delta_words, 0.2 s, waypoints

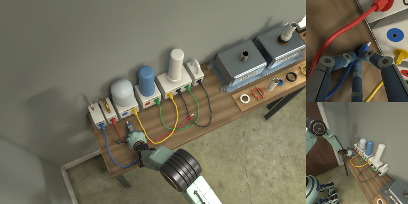R -116 1397 392, -32 69 65, 63 -36 69, 6, tips 0 -10 146, 10 6 147, -10 6 147. Base. Camera 1414, 0 93 36, 100 1 0

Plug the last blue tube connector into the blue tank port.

R down 8 tipaway 0 close 6t500504500i495497499m505497500 B500500500
